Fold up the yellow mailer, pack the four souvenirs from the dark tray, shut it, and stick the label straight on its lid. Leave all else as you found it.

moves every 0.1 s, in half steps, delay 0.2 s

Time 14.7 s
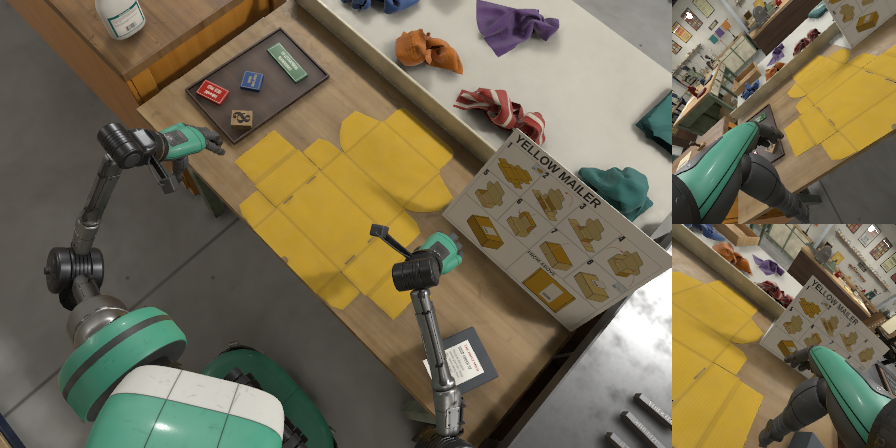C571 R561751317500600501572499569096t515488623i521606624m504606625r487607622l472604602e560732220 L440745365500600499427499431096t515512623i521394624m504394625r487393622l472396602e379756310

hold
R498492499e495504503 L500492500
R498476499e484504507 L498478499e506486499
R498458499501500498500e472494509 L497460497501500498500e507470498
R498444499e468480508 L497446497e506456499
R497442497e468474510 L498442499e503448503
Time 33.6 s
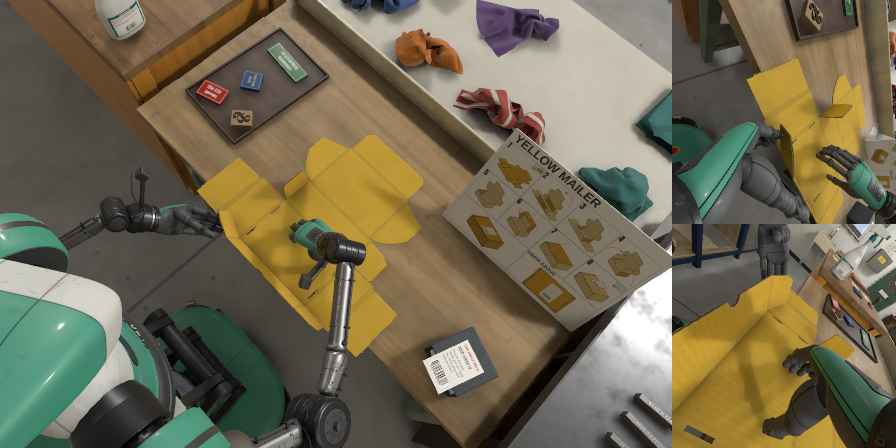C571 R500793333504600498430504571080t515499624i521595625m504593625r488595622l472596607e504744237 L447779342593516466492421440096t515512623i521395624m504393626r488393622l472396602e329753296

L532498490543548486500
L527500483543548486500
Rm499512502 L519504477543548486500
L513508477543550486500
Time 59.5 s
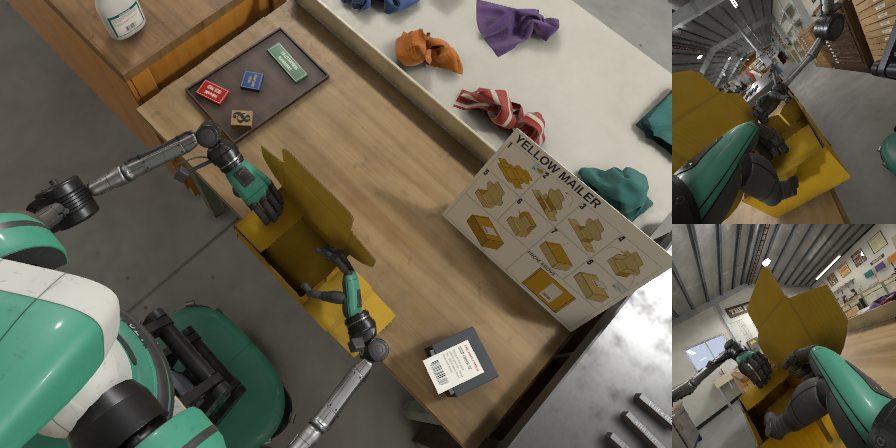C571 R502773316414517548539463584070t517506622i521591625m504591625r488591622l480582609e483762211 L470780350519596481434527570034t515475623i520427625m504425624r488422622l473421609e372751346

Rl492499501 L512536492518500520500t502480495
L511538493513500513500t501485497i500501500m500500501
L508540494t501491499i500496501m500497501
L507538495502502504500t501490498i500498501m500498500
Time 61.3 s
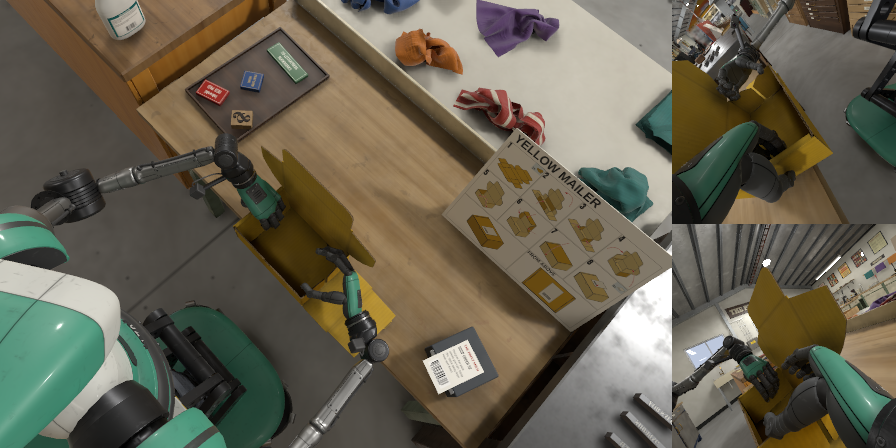C571 R503773316414517548539462584070t517506623i521591625m504591625r488591622l480582610e483762211 L469789351497600506431494572019t515468623i520435624m504433624r487434621l472433609e377749349

L500500503500500503500i500516495m500509497r501505499
Rt486489497l491499501 L500498503
Lt504469486i500519494m500512496l500503500
L502498504
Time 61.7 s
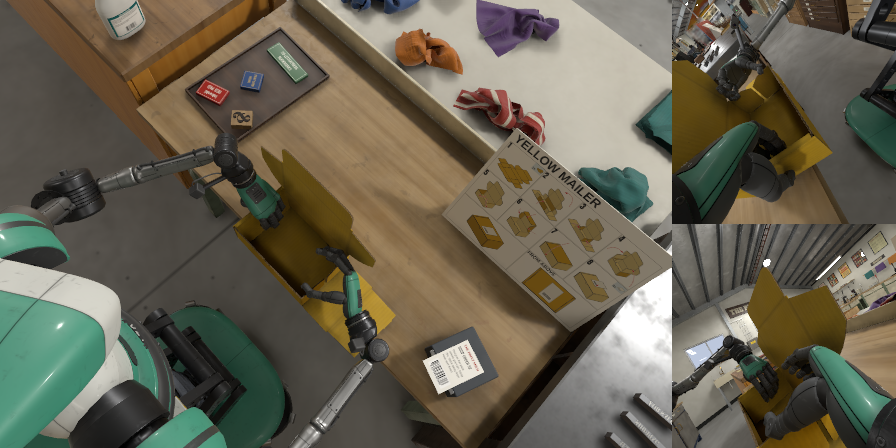C571 R503773316414517548539462584070t517506622i521591625m504591625r488591622l480582609e483762211 L469789351496600505431493572018t516467623i520434624m504433624r487434622l472433609e377748349

Rl491499501 L503498503
Lt504470486i499517494m501509498r500503499l500503500
Lr500503499l500503500
L507498495m500506499l500503500
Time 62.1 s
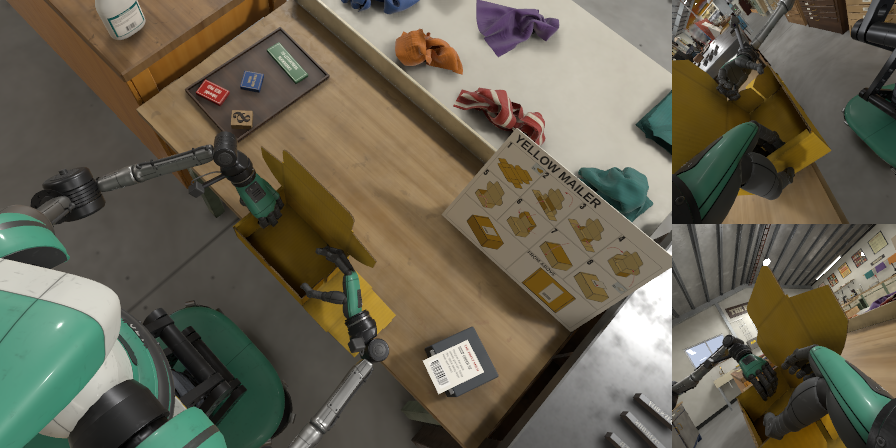C571 R503773316414517548539462584070t517505623i521591625m504591625r488591622l480582609e483762211 L468788352495600506431493572007t516462622i521440623m504440623r488438621l472436609e376748349

Lt504473487i499515495m500507498r500502500l500503500
L507498498t504472486
Lr500502500
L507500498
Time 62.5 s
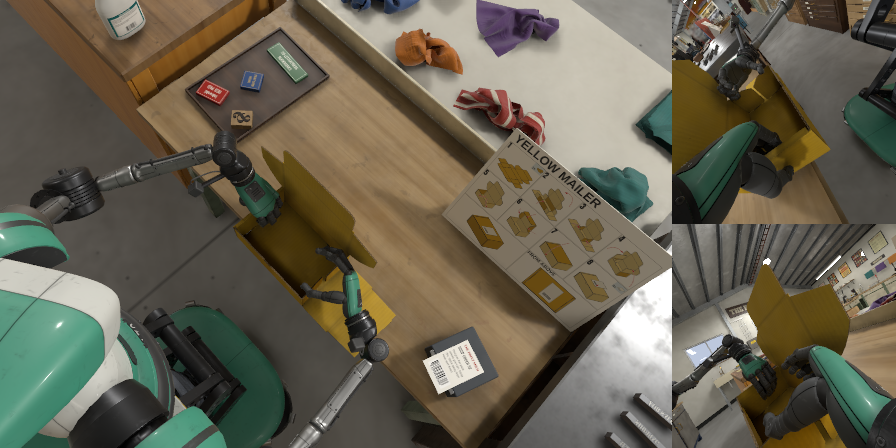C571 R503773316414517548539463584070t517505623i521591625m504591625r488591622l480583609e483762211 L468788352495600506431492572004t516461622i521442623m504442623r488440620l472439609e376748349

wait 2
R500492490494500508500t494494500i500498500r500499500l492506500 L508512496503500505500
R505458478486504511500t497505502i500494501m500497500l492508499 L508524494510500510500
R523452449471512520500t501516502i500490501m500495500l494507499e512474412 L508528494513500513500
R538464422455520523500t504523500i500489500m500493500 L502534494513498513500
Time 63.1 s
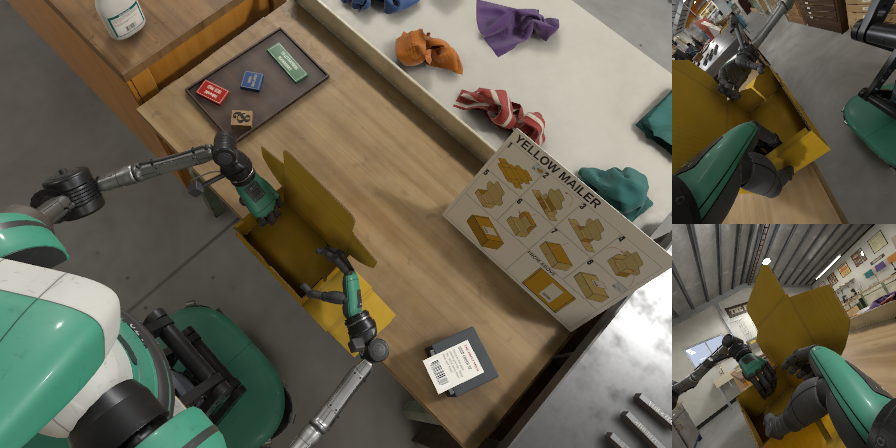C571 R502772315414518547539464585072t514504623i521590625m504591625r488590622l478585609e483762209 L468789352494600507431491572004t516461622i520443624m504442624r488441621l472441609e377748349

R546482406444524527500t501495499i500504499m500501500 L502544494513498513500i500512495r500502499
R549488405443524526500 L502550494511500514500
R541496415446524525500t500486500 L501540496507500511500
R523500449466514516500t500494500i500503500
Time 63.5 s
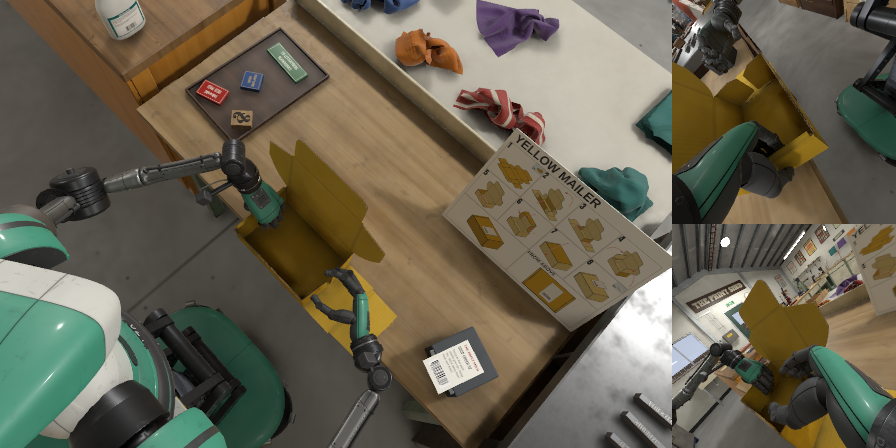C571 R509765301417520553553495585050t515519624i521581626m504585625r488590622l472592608e487753188 L469792351487598516432479570004t516462622i520444623m504443623r488442620l472441609e380748349

hold
hold
R503502503500500500500 L503502503500500500500
hold
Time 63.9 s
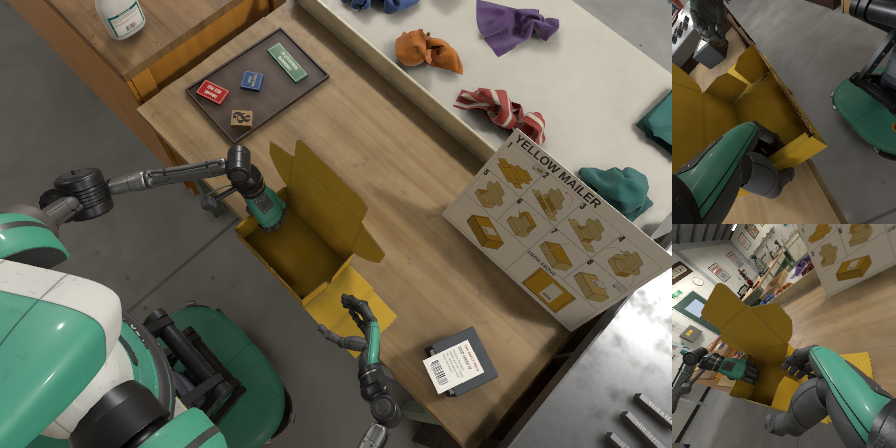C571 R514764289421525556561522576070t515504624i521589625m504589625r488590622l472592608e490741174 L469794351483597519433475569004t516463623i521445623m504443623r488443620l472441609e381748349

hold
hold
hold
R499512466488512508500 L498508499
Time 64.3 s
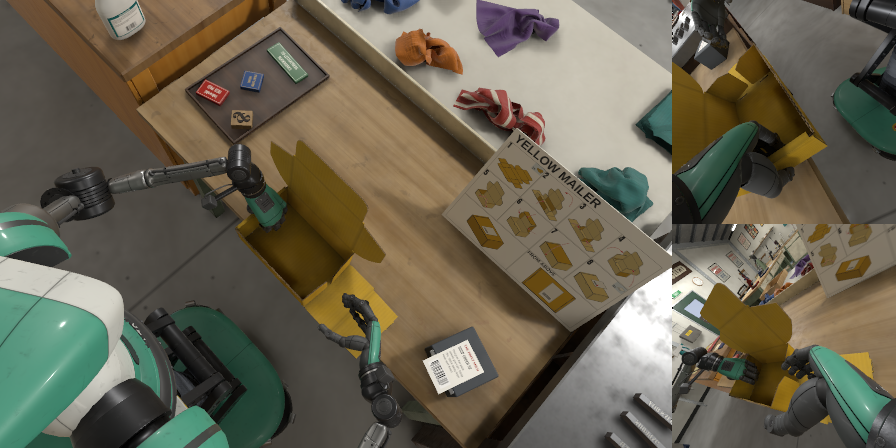C571 R515764290421525556561522576070t515504624i521589625m504589625r488590622l472592608e490741174 L469793351483597519433475570004t516462623i521444623m504443623r488442620l472441609e381748349

R494528431479524516500 L497512497500500503500
R471548415481534523500 L494516498
R449564420491538526500 L494518495
R440578428496542527500 L491522495
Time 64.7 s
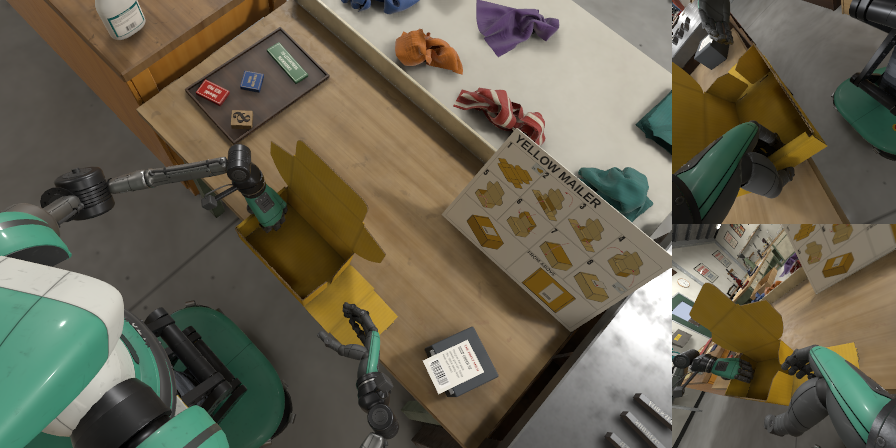C571 R515767283424525561565531569070t515504624i521589625m504589625r488590622l472592608e487736168 L469793351483597519433475570004t516462623i521444623m504443623r488442620l472441609e381748349

R444584439494544526500 L491524495499500504500
R460590467494542526500 L491524495
R478592498495536525500 L491524495
R509580528496528517500
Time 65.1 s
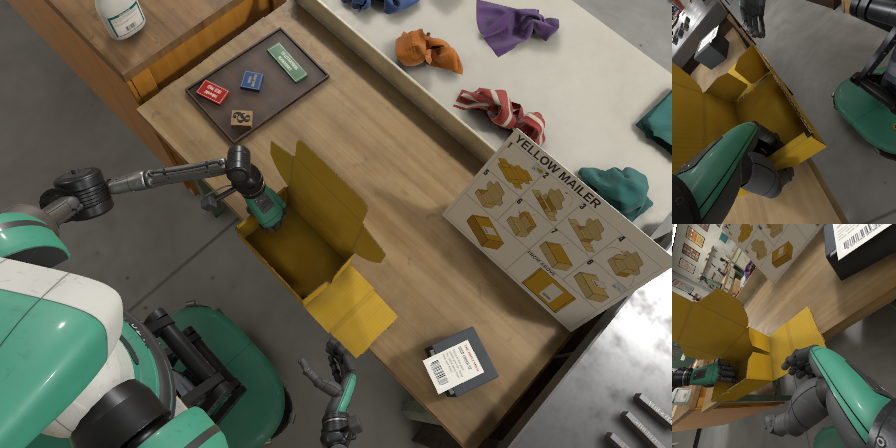C571 R505781269441516579575547546070t515504624i521589625m504589625r488590622l472592608e465734157 L469794351484597519433475569004t515462622i521444623m504443623r488442620l472441609e381748349

R531556544497520510500t500502500i500499500r500498500l500498501e537534530
R551522554t500506500i500497500m500499500
R554494554498502499500t500502500i500498500m500498500
R533464532499496489500
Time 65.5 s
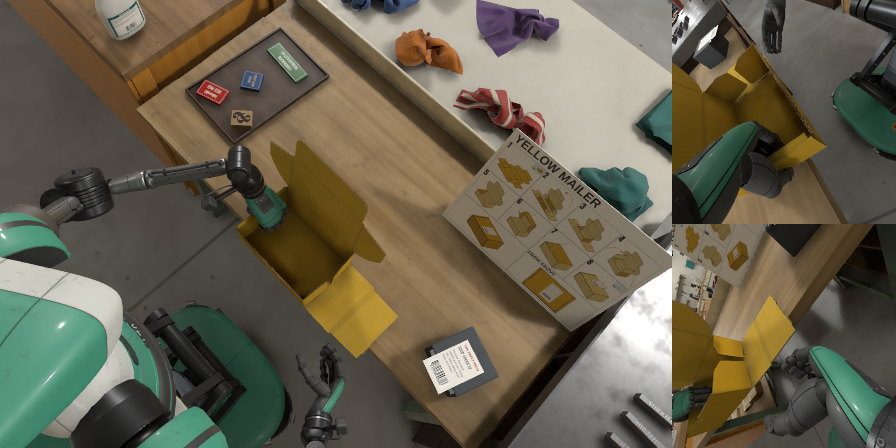C571 R505797272457511590576558529070t515504624i521589625m504589625r488589622l472591609e461741161 L469794351483597519433475569004t515462622i521444623m504443623r488442620l472441609e381748349

R504446508499494479500t500501500i500498500m500497500r500498500l500499500
R487440503500488462500t500504500m500499500l500499500
R487444510500480449500t501510500i500495500m500499500r500494500l500495500
R489450517501474442500t501515499i500491500m500498500l500498499
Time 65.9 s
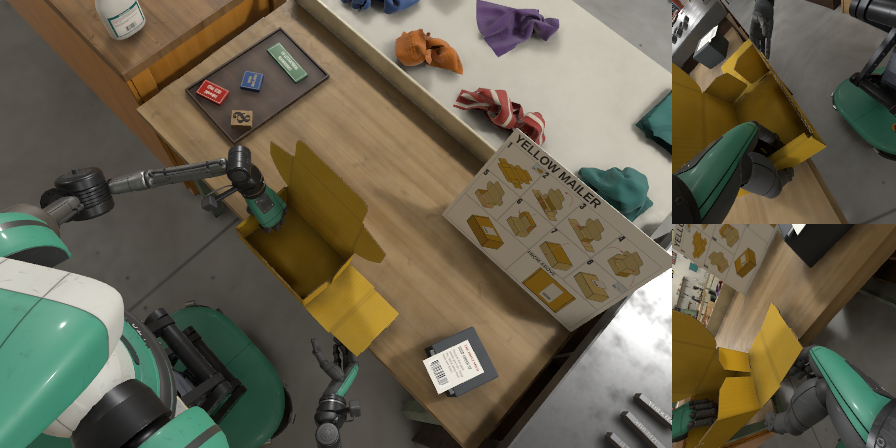C571 R512791279457514589580552530065t515507624i521587625m504587625r488588622l472589609e471740163 L469794351483597519433475569004t515463622i521444623m504443623r488442620l472441609e381748349

R489458520500470440500t500498500i501498500r500499500l499503499
R491464521501466442500r500502500
R492466522500462443500
R494468523501462444500
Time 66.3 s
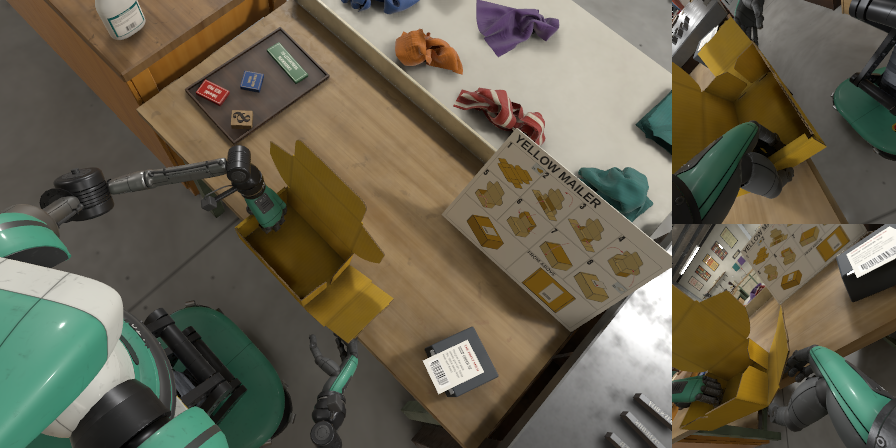C571 R509782281452532582588519544051t516518624i520582625m504585625r488582622l473584610e469739162 L469794351483597519433475570004t515463622i521444623m504443623r488442620l472441609e381748349

R493472525501460444500
R491476526505458447500e529514524
R493478528503458448500e538512526
R494480529505458450500e540512530
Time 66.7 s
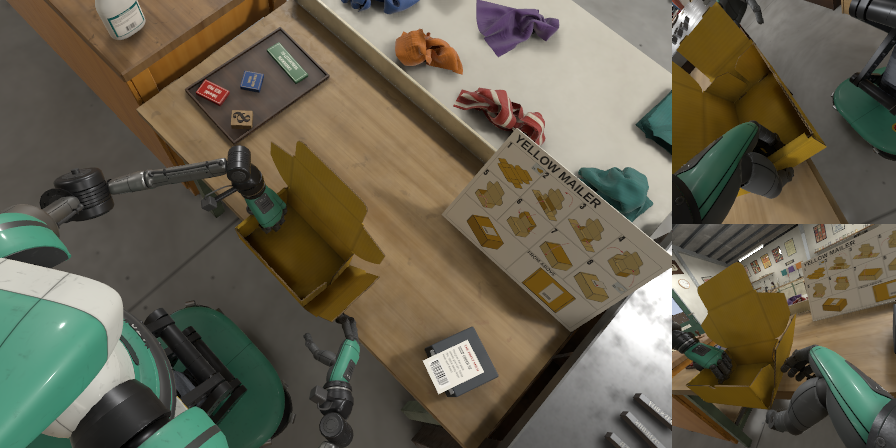C571 R508777285449552568574486566060t515510624i521584625m504584625r488585622l472587610e471743165 L469794351483597519433475569004t515462622i521444623m504443623r488442620l472441609e381748349

R493482531505456450500
R496482533508452452500i501501501
R497486536511450455500
R497488536513450456500
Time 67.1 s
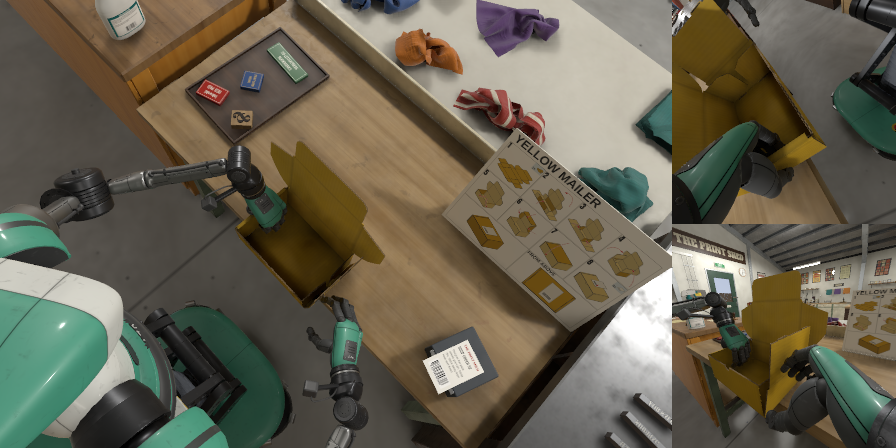C571 R506773290452569555541462583059t515510624i521584625m504584625r488585622l472587610e480745171 L469794351483597519433475569004t515462622i521444623m504443623r488442620l472441609e381748349

R497490536513450456500
R497496539514450460500i500502500
R496502543519448464500
R493508546522446466500
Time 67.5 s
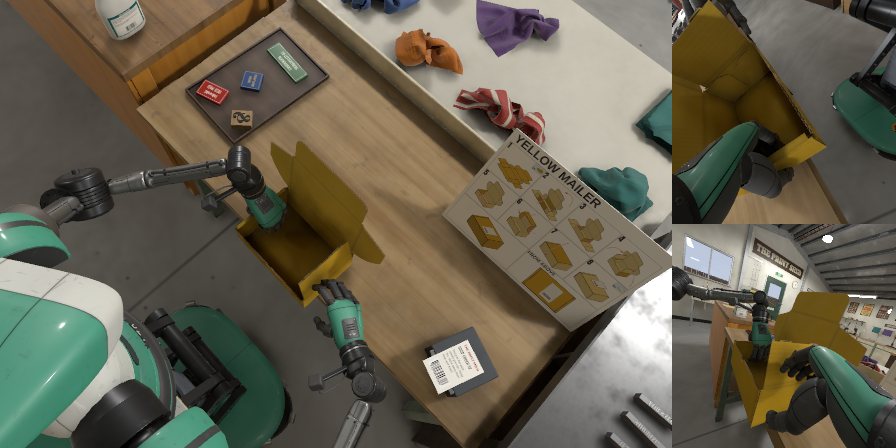C571 R505771297458579545496449586059t515510624i521583626m504584625r488585622l472587610e489749182 L469794351483597519433475569004t515462622i521444623m504443623r488442620l472441609e381748349

R493512543522448469500i500506499
R495510532515464479500
R498506519507480488500i500505499
hold
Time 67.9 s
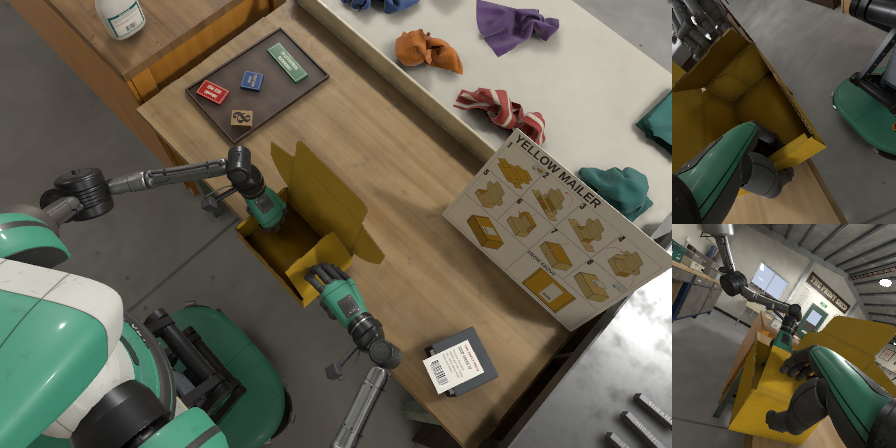C571 R505772305462583542453444568059t515510624i521583626m504584625r488585622l472587610e496752199 L469794351483597519433475569004t515462622i521444623m504443623r488442620l472441609e381748349

Ri500498500m500502501
Rm500503501
hold
R499504504498500499500t500502500i500497500m500500501r500498500l500498500
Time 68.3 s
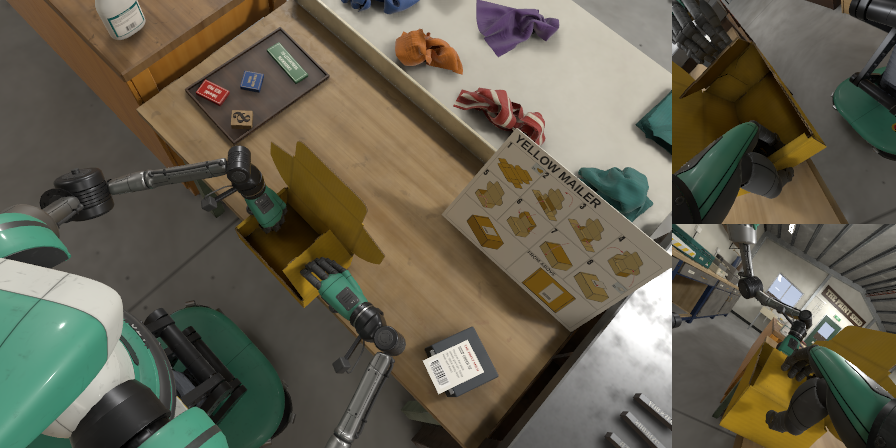C571 R504772307463583541444444562060t515510624i521586625m504583625r488585622l472587610e497752203 L469794351483597519433475569004t515462622i521444623m504443623r488442620l472441609e381748349

R493512512491498492500t500505500i500497500m500499500
R486520520481496485500t501512499i500494500m500497500r500496500l500496500
R485524521475498477500t501523496i499488499m500493499
R489524517472498474500t502525495i499486499m500492499r500494500l500494499
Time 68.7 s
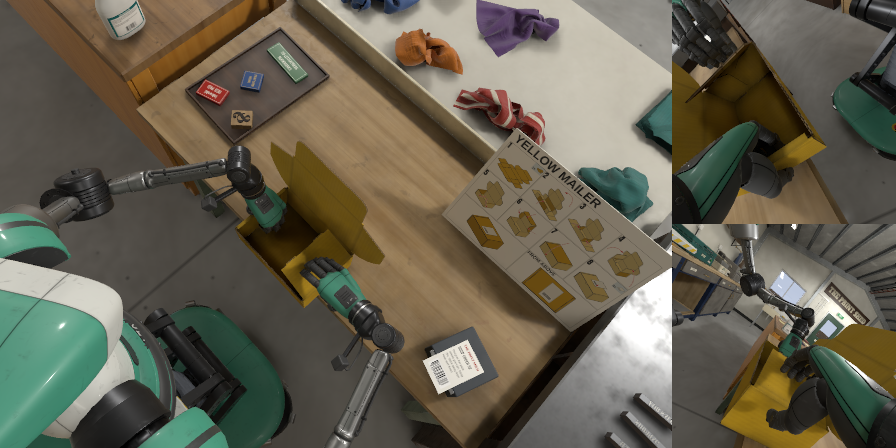C571 R503774308465586538442449563055t515513624i521583625m504581625r488583622l472585610e497752204 L469794351483597519433475569004t515462622i521444623m504443623r488442620l472441609e381748349

R493524512472500474500t501521495i500488498m500492499r500493500l500493499
R491526511473500476500t500514498i500495500m500496500
R488530511473500476500l500498500
R490534510473498476500t500505500i500501501m500502501
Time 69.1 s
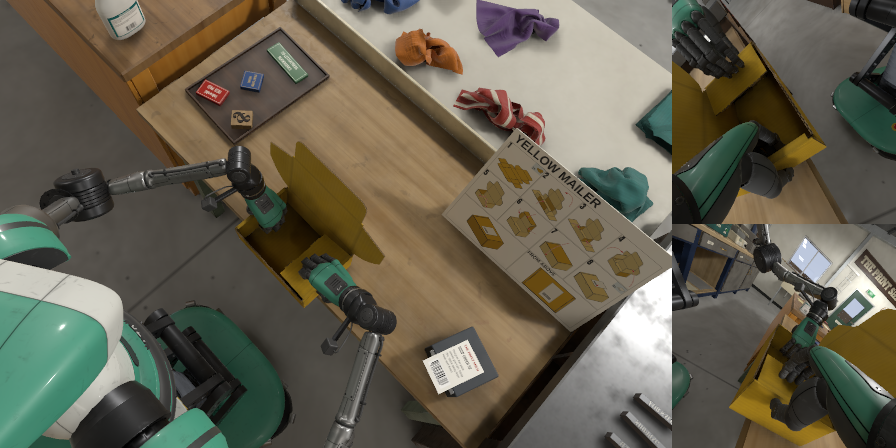C571 R503778309481596520435472571032t517525622i521571624m504573624r488576622l473577609e502749207 L469794351483597519433474569004t515463622i521444623m504443623r488442620l472441609e381748349

R492538506478498482500t500505500i500503501
R496534505486500489500t501507499i500502500
R499534502492500494500t501514497i500494499m500494499r500495500l500495500
R500532500495500496500t502515497i500491499r500494500l500494500
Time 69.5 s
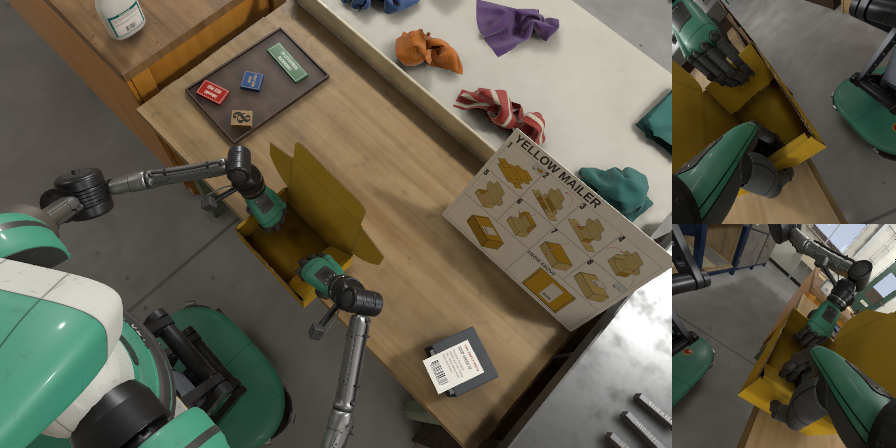C571 R502783310496600504432494573036t515523624i521573625m504575625r488574622l473576609e505747212 L469794351483597519433475569004t515462622i521444623m504443623r488442620l472441609e381748349

R501526498497500497500t502515497i500492499
R501518498495500496500t502516496i500494499m500497500r500497500l500497500
R500510497494500495500t502517496i500495499m500496500r500497500l500497500
R498506499494500495500t501517496i500494499m500496500r500497500l500497500
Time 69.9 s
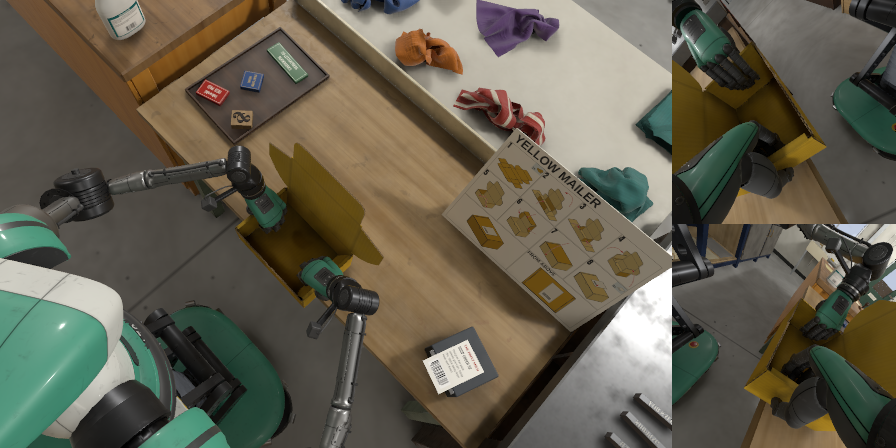C571 R503788309500600501432499573025t516528623i521567624m504569624r488569622l473570609e504747213 L469794351483597519433475569004t515463622i521444623m504443623r488442620l472441609e381748349

R501506498494500495500t502517495i500493498m500496499r500497500
R503506497494500495500t502518494i500490498m500494499r500496499l500497500
R503506497494500498500t502519494r500495498
R501508498496500499500t502520493i499489498m500493499
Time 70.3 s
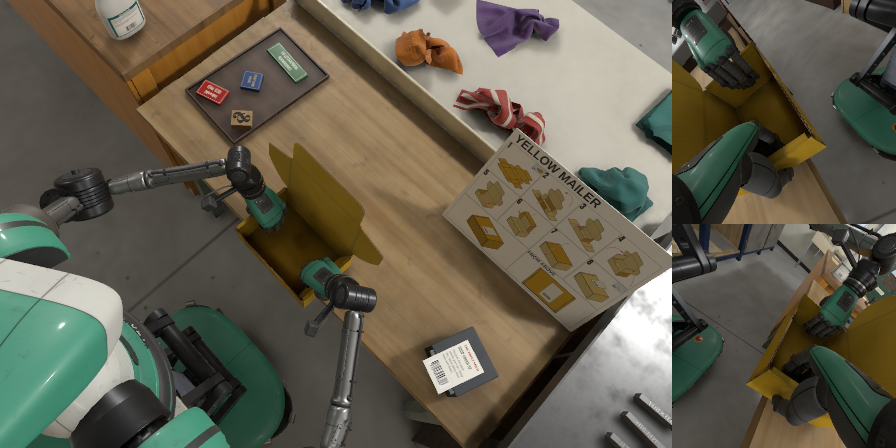C571 R504788309504600497432505573020t516532623i521566624m504567624r488567622l473567609e505747213 L469794351483597519433475569004t515462622i521444623m504443623r488442620l472441609e381748349

Rt503522492i499487497m500492498l500498500
Rt503524491r500497499
R503506497
R503502497t503526490i500486496m501492498
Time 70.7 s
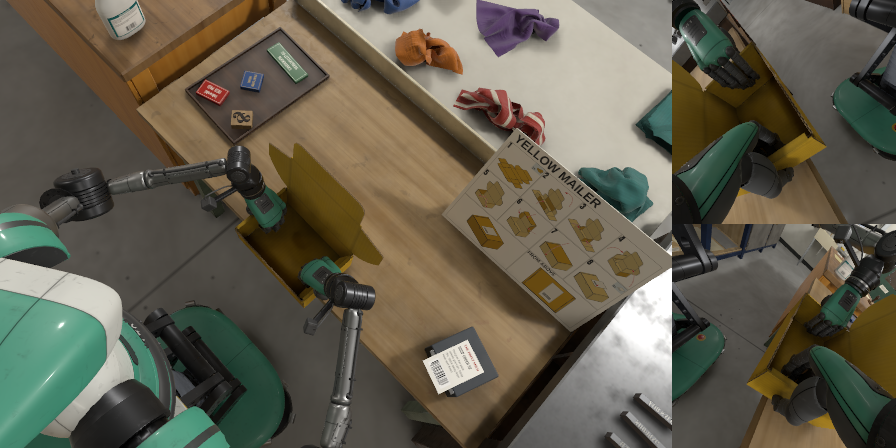C571 R504788309505600496432506573020t516531623i520566625m504566625r488566621l473564609e505746214 L469794351483597519433475569004t515462622i521444623m504443623r488442620l472441609e381748349

R503500497t503527489m501491497
R503498497t504527488i500485495
R503496497t504529487i500482494m500489496r500496499l500498500
R501494498
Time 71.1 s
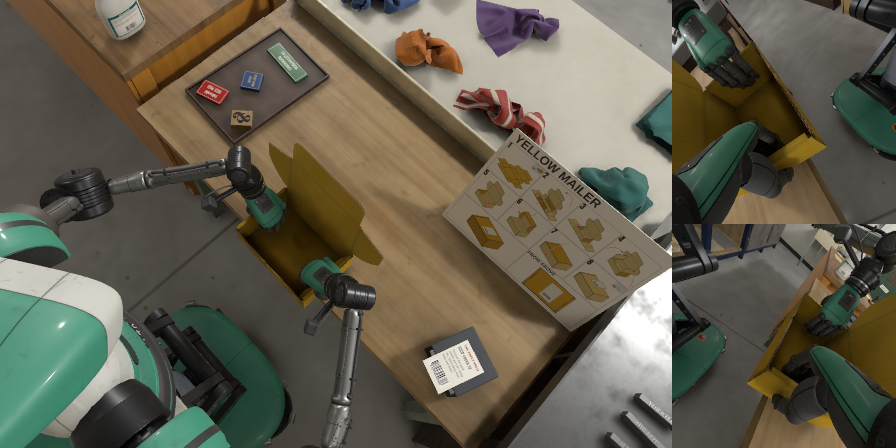C571 R504788308505600495432507573018t516533623i521565625m504566625r487566621l473564609e506746214 L469794351483597519433475570004t515462622i521444623m504443623r488442620l472441609e381748349

Rt504529486i499483494m500489496
Rt503529486i499484494r500497499l500498500
R496496505t503527486i499487495m501493498
Ri499486495r500498500l500498500
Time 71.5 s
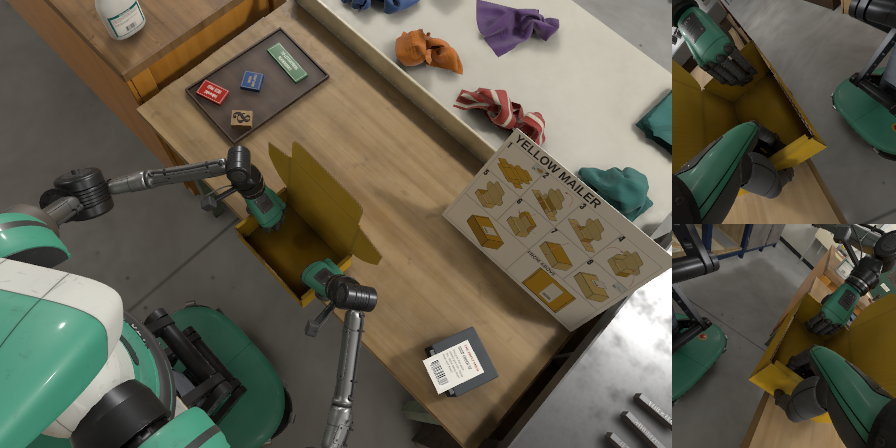C571 R505788307505600495432507573004t517540621i521558623m504559623r487562621l473562609e506746213 L469794351483597519433475570004t515463622i521444623m504442623r488442620l472441609e381748349

R498494506t504528486i499485495m501492498l500498500
Rr500498500
Rt504529485i499484494m500492497l500498500
R496496505
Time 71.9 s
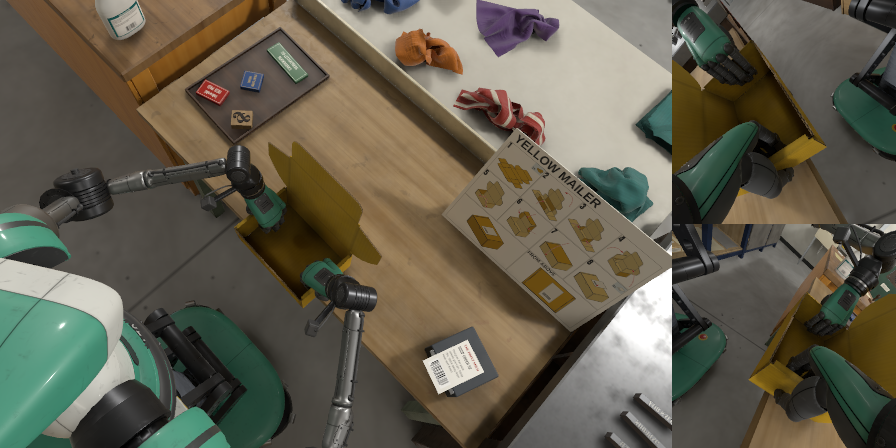C571 R505787307505600495432507573004t517540622i521558624m505559624r487560620l473559609e506746213 L469794351483597519433475570004t515463622i521444623m504442623r488442620l472441609e381748349

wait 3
R499508504
R499520504
R498526506
R496528505
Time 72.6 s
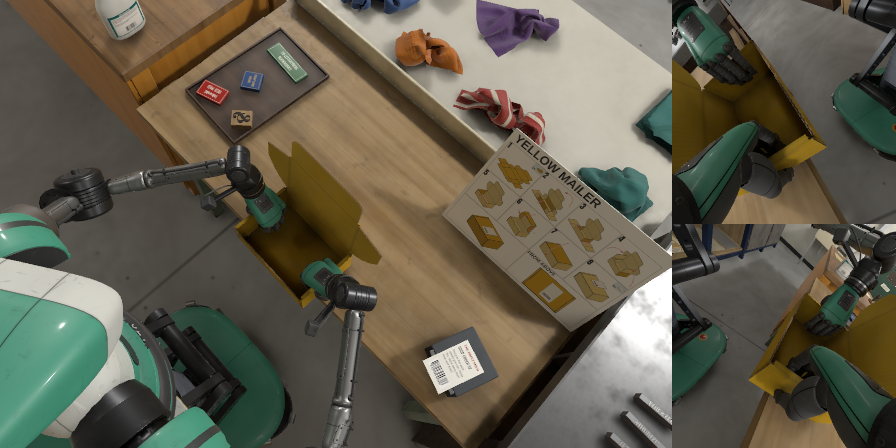C571 R504787307505600495432507573004t517539622i521558624m504558624r487559620l473558609e506746213 L469794351484597518433475570004t515463622i521444623m504442623r488442620l472441609e381748349

R496528505t503529485r501498500
R497528503
hold
hold
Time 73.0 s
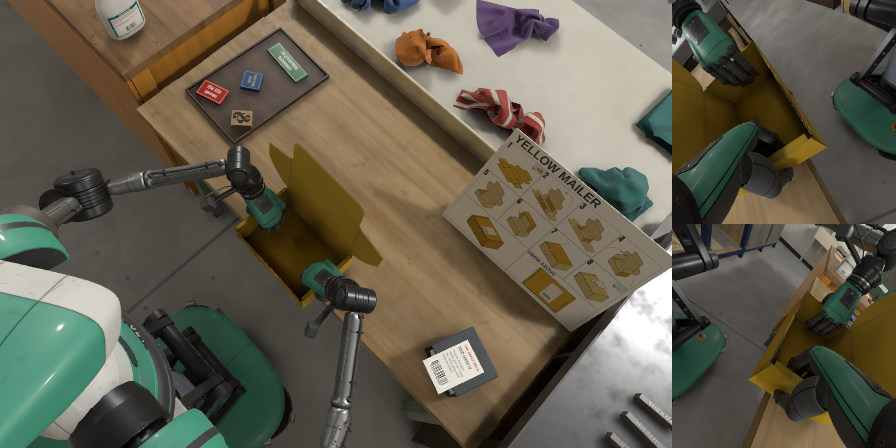C571 R505789307505600496432507573004t517539622i521557624m504558623r488559620l473558609e505746213 L469794351483597519433475569004t514462622i521444623m504442623r488442620l472441609e381748349

R504508508 L500508503
R513492516500500500500 L510496510499500502500
R529490531r500498499 L525492526500498500500
R540490543 L537490537
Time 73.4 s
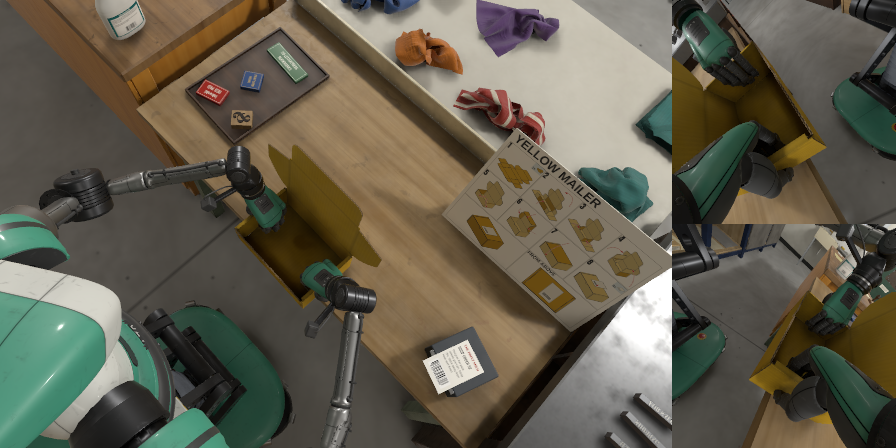C571 R505789307505600495432507573004t517539622i521557624m504557623r488558621l473558609e505746213 L469794351483597519433474569004t515462622i521444623m504442623r488442620l472441609e382748349

R543492545500498500500 L542492540
R544492544 L544494538500498500500
R544494544 L545494539
R543496543501498498500 L541494538501498498500
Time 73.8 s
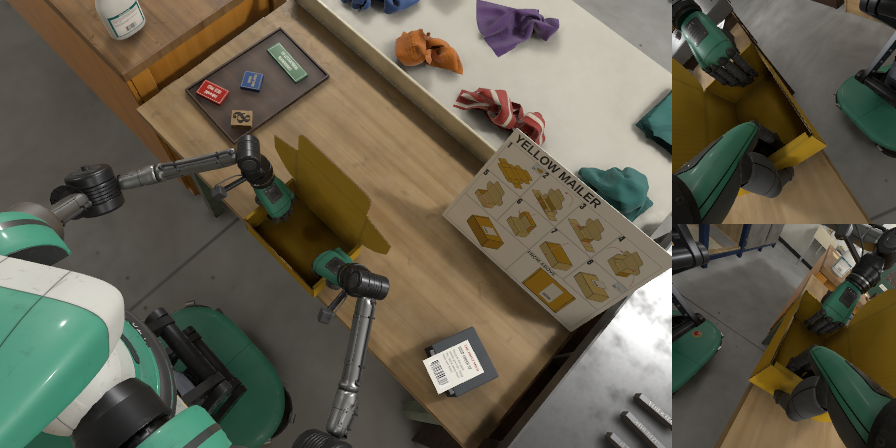C571 R512788315505600495431507572004t517539622i521557624m504558624r488559621l473558609e507745222 L475792358482597518432475569005t516462622i521443623m504442624r488442620l472441609e388746350

R527496530 L527496524
Lt503470485m500507497
L501498498
hold
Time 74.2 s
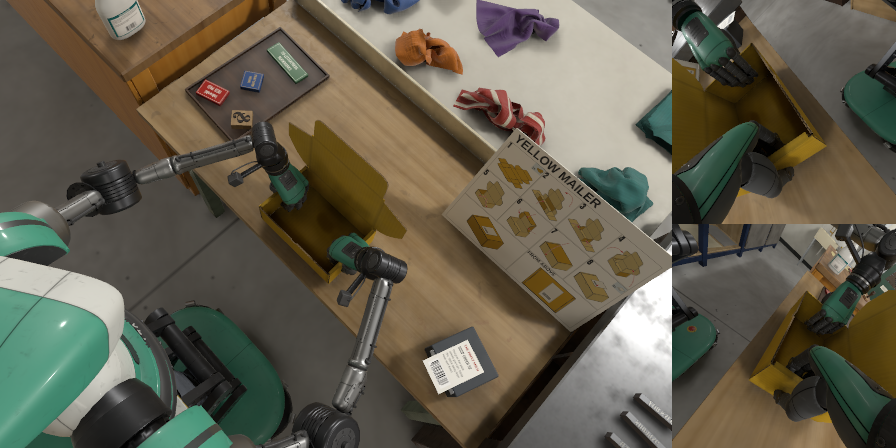C571 R520787323505600495430506571004t517539622i521557624m504558624r488559621l473558609e508742232 L483792365482597518431475568005t516462622i521443623m504442624r488442620l472441609e397742351

hold
B504502500
B510505500
B518508500
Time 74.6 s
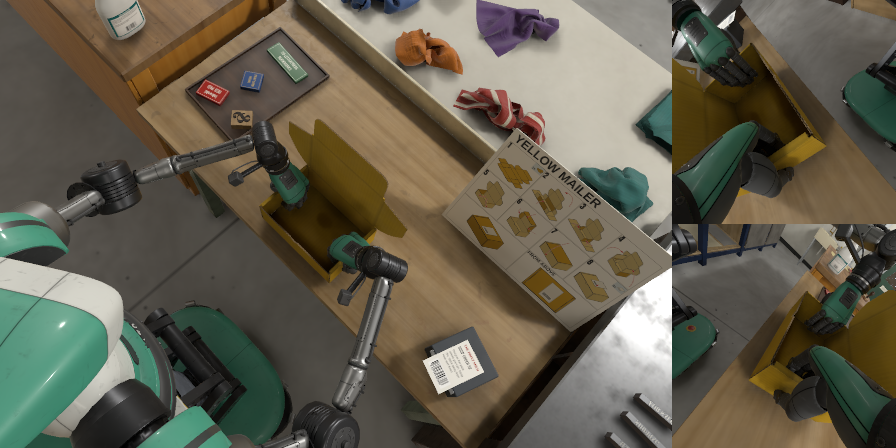C571 R520786323505600496430507571004t517539622i521557624m504558624r488559621l473558609e508742232 L483791365483597519431475568004t515462623i521443623m504442624r488442620l472441609e397742351

B524511500
B530514501
B534516501
B537517500
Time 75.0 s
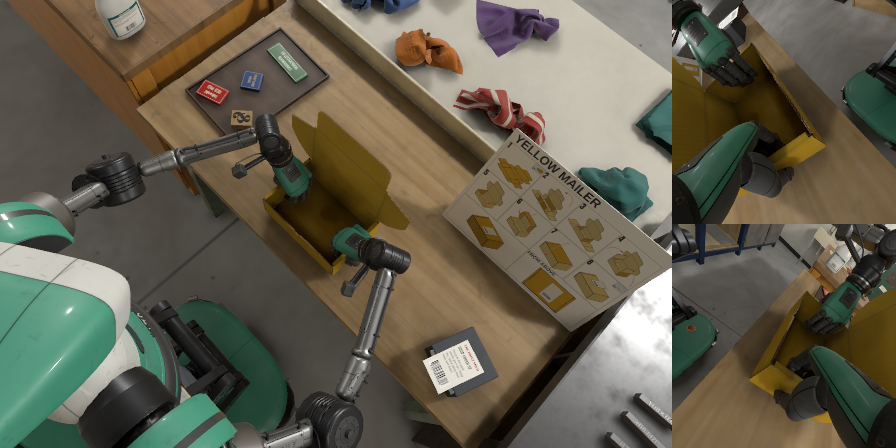C571 R522786329505600496430507571004t517539622i521557624m504558624r488559621l473558609e510742238 L485791371483597519431475568004t515462623i521443623m504442624r488442620l472441609e400742357

B539517500
B539517500
B537517501
B534516500
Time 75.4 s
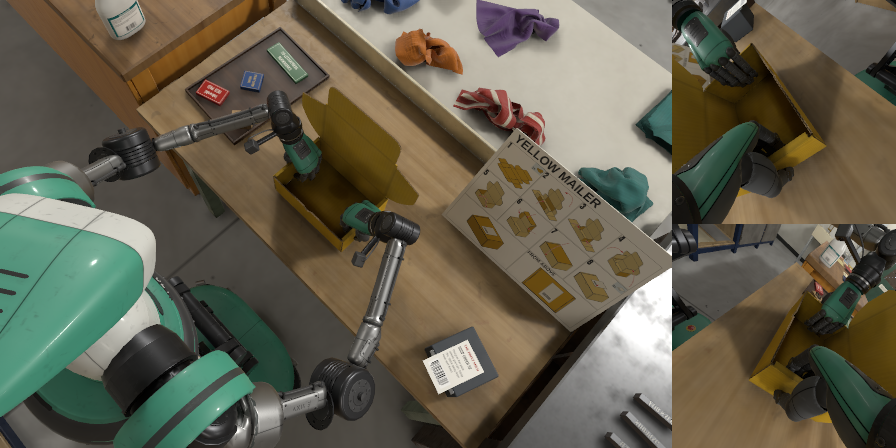C571 R528787344505600496430507571004t517539622i521557624m504558624r488559621l473558609e516742254 L491791387483597518431475568004t515462623i521443623m504442624r488442620l472441609e405742372

B530514500
B525511500
B518508501
B510505500
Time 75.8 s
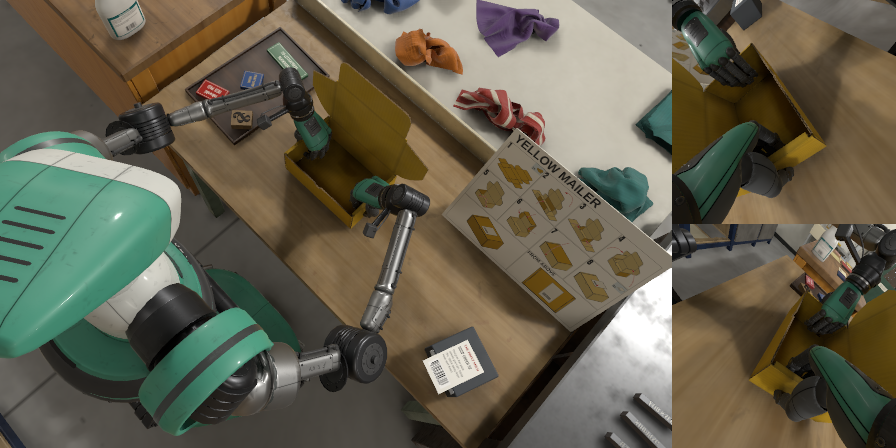C571 R534787359505600495430507571004t517539622i521557624m504558624r488559621l473558609e522742268 L497792402483597518431475568004t515462623i521443623m504442624r488442620l472441609e411742387

Rm500492496l500498500
hold
Lt502471485i499513494
hold
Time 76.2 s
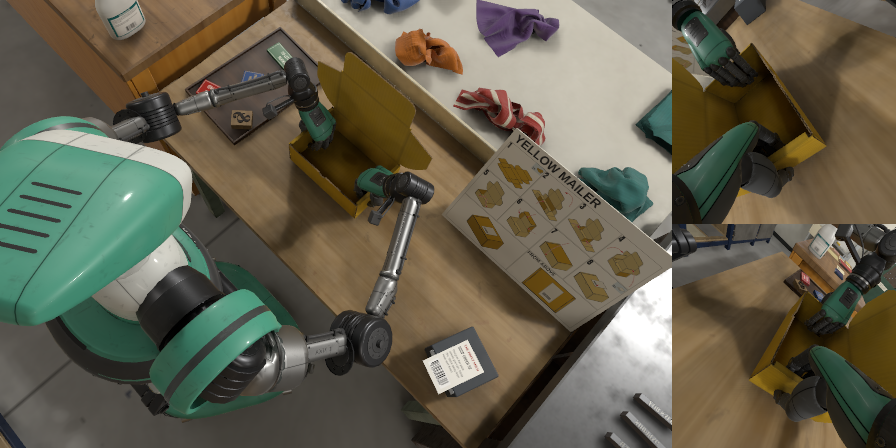C571 R536787365505600495430507571004t517539622i521557624m504558624r488559621l473558609e524742274 L499792407482597518431475568004t515462623i521443623m504442624r488442620l472441609e413742392

Rl501500500
hold
hold
hold
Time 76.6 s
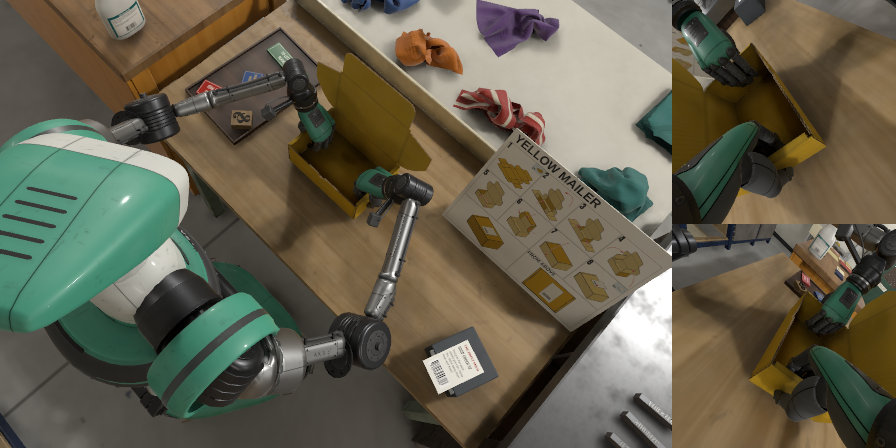C571 R536787364505600496430507571004t517539622i521557624m504558624r488559621l473558609e524742273 L498791407483597518431475568004t515462623i521443623m504442624r488442620l472441609e413742392

R498504499500500500500 L498510499
R500512500 L500520500
R500516500l499499499 L500518500
R500514500
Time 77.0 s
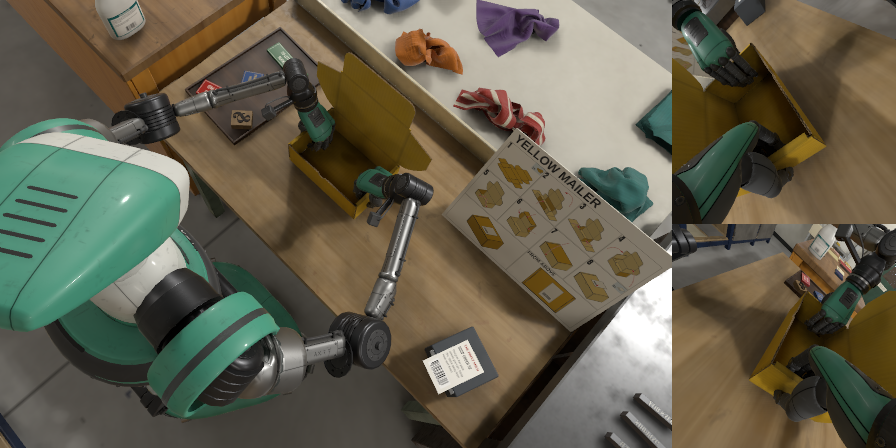C571 R535787364505600496430507571004t517539622i521557624m504558624r488559621l473558610e524742273 L498792407483597518431475568004t515462623i521443623m504442624r488442620l472441609e413742392

hold
hold
Rt503522490i500489495m501494497r500499500 Lt502478491i499509497m500505498r500501500
Rt501508497i500496498m500498499 Lt500492497i500503499m500502499
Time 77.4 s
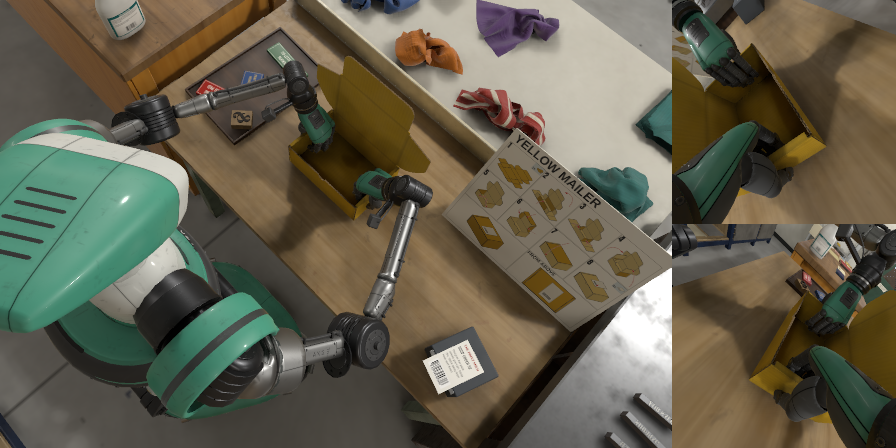C571 R536789364505600496430506571004t517539622i521557624m504558623r488558621l472558609e523742274 L498793407483597519431475568004t515462623i521443623m504442624r488442620l472441609e413742391

Rt500499500i500501500m500501500r500501500l500501500 Lt500501500i500499500m500499500r500499500l500499500
Rt500499500i499501500l500502500 Lt500501500r500498500l500498500
R500506500t500499499i500502500m500502500r500503500l500503500 Lt500501499i500498500m500498500r500497500l500497500
Rt500499499i500503500m500503500r500503500l500503500 Lt500501499i500498500m500497500r500497500l500497500
Rt500494500i500506500m500506500r500505500l500506500 Lt500503499i500496500m500495500r500496500l500496500
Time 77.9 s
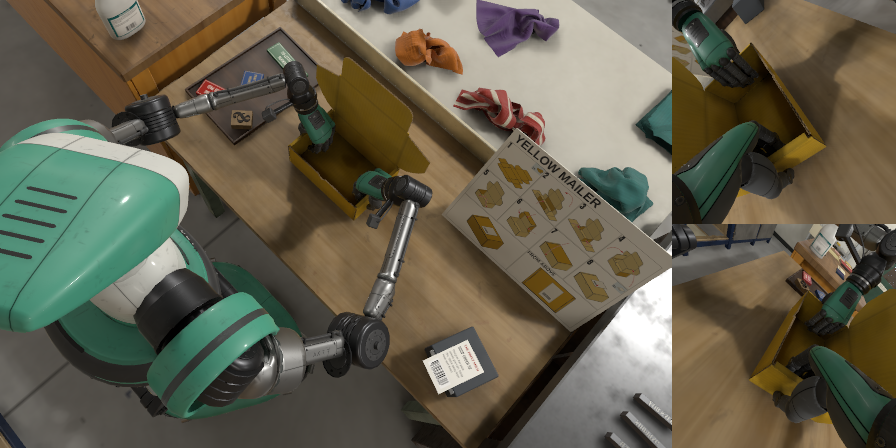C571 R535789364505600496430506571008t517536623i520559624m504559623r488559621l472559609e523743274 L499794406483597519431475568008t514465623i521442623m504441624r488440620l472439609e413742391

Rt499492501i500506501m500505501r500505501l500508500 Lt500503500i500496500m500497500
Rt499493502i500504501 Lt500503500
Rm500502501 Li500501500
R500494500502500501500m500501501r500501500 L500494500498500499500i500503500
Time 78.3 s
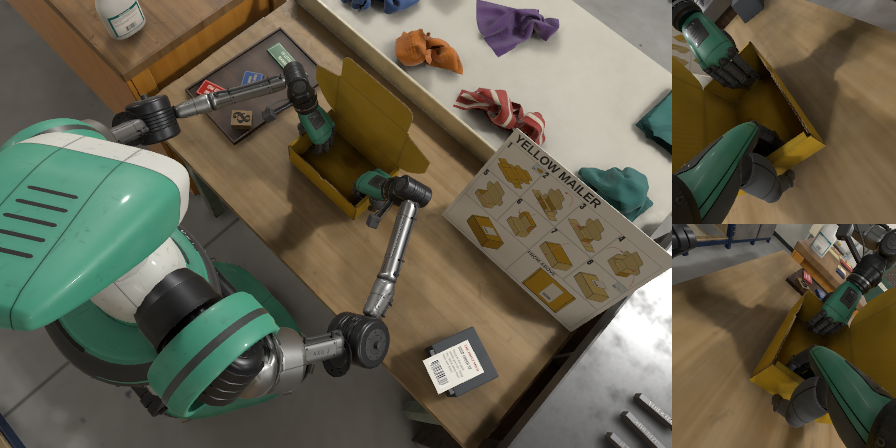C571 R535790364505600496430507571020t516530623i521565624m504565624r488565621l472567609e523743274 L498794407483597519431475568016t514468622i521438623m504437623r488436620l472435609e413742391

R501464498506500505500m500501501 L497468503490500490500t500501501i500504500
R505432497511500512500 L496440505481500482500i500502500l500499500
R514414501514500514500 L492424506476502478500t500502501i500498501m500499501r500499501l500496500
R523420506514500514500 L492422506475502477500
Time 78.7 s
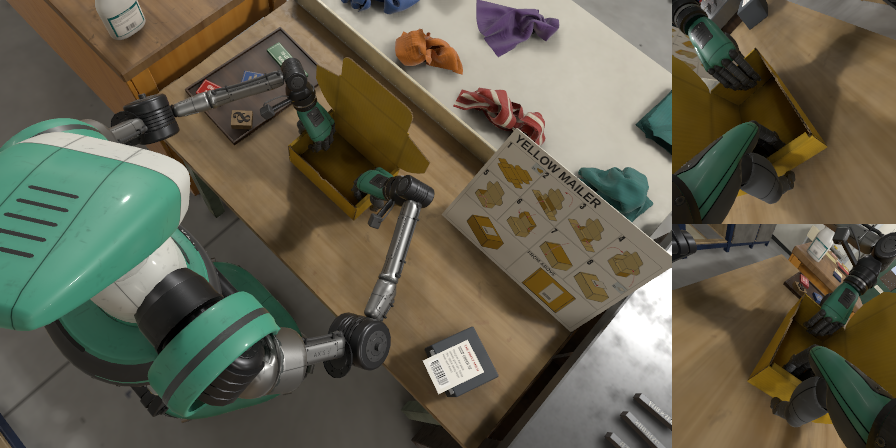C571 R536785364503600498430503571024t515527624i521566625m504566625r488566621l472568609e524742273 L498790407487598514430481569016t514469623i521440623m504437623r488436620l472435609e412742392

R532448502510500510500 L491424511476502475500t501502501i500497501m500498501r500499501
R532480492505498507500 L489436517476500478500i500497501r500499500
R522508492502500504500 L488468518484500487500i500497501r500499500
R509524495 L485502519t500501501i500497501m500499501r500499500
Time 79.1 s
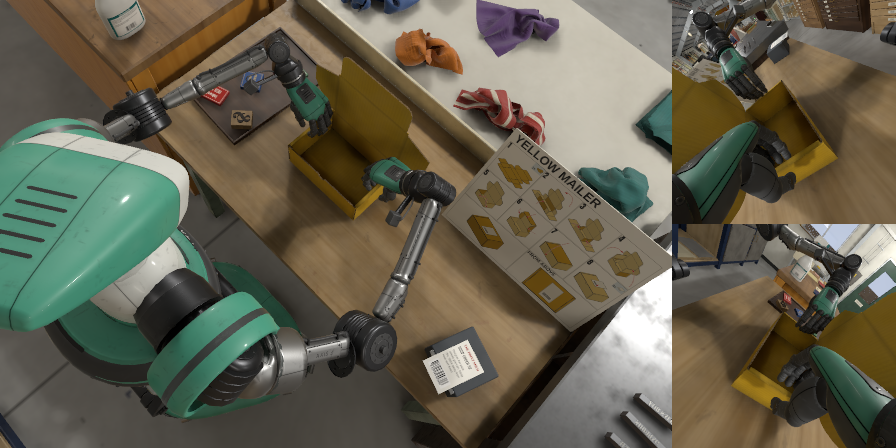C571 R540772365494600507430491571024t515527624i521566625m504566625r488566621l472568609e526739273 L498775408504600498430504571020t515471624i521438624m504435625r488435621l472431609e407742394

R501532498500500500500 L488522511r500499500
R501534498i500501500 L493528505500500500500
R501536498i500502501 L502532501
R503536497m500502501 L503538503
